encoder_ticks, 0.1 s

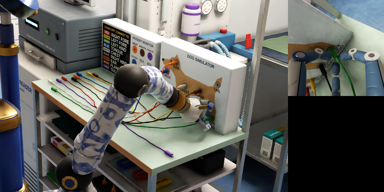R joints -136 -24 -118 115 -103 25 -86, 653 51 50, 81 0 -58, -58 -1 -81, 22, tips 0 -19 133, 16 9 133, -17 10 133. Torso joints 369. Base. Camera -536 -1068 842, 57 72 -40, 80 -60 5
503,1770,709,3351,878,2335,1072,22,0,-19,133,16,9,133,-17,10,133,369,0,0,2048

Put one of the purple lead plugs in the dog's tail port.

507,1775,712,3356,879,2333,1074,23,0,-19,133,16,10,133,-17,10,133,369,0,0,2048
